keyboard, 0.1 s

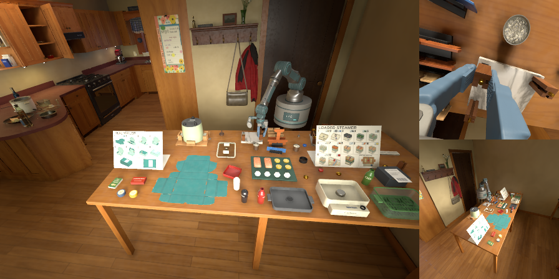R 382 870 1358, 1 100 0, -98 1 19, 27. Base. Camera 1730, -4 55 84, 100 7 0

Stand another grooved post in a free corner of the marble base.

> f2 x27
